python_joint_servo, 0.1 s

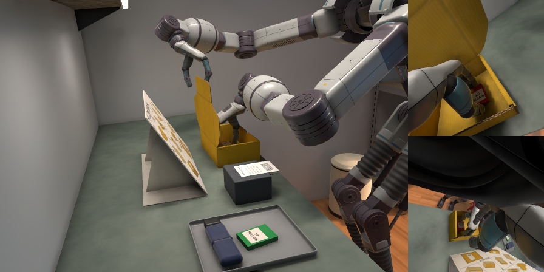R joints 100 34 -61 79 113 -111 -111, 730 -147 264, 8 20 -98, -93 37 0, 39, tips 21 28 153, 30 88 155, 6 88 154. L joints 84 25 -83 112 22 -97 93, 636 -58 28, 0 -1 -100, -98 -20 0, 54, tips 21 -19 153, 29 -93 154, 6 -93 155. Torso joints 440. Base. Camera 751 1185 489, -2 -95 -32, -100 5 -8
right.servo_j([1.748, 0.598, -1.066, 1.376, 1.966, -1.933, -1.938])
right.gripper.move(0.039)
right.move_thumb(0.021, 0.028, 0.153)
right.move_index(0.030, 0.088, 0.155)
right.move_middle(0.006, 0.088, 0.154)
left.servo_j([1.457, 0.429, -1.453, 1.962, 0.386, -1.692, 1.623])
left.gripper.move(0.054)
left.move_thumb(0.021, -0.019, 0.153)
left.move_index(0.029, -0.093, 0.154)
left.move_middle(0.006, -0.093, 0.155)
torso.move(0.440)
base.move(0.000, 0.000, 0.000)

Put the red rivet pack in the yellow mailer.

right.servo_j([1.747, 0.597, -1.067, 1.374, 1.965, -1.932, -1.940])
right.move_thumb(0.022, 0.029, 0.153)
right.move_index(0.030, 0.087, 0.155)
left.servo_j([1.451, 0.431, -1.458, 1.957, 0.377, -1.679, 1.626])
left.gripper.move(0.039)
left.move_thumb(0.022, -0.042, 0.149)
left.move_index(0.029, -0.079, 0.152)
left.move_middle(0.006, -0.085, 0.153)
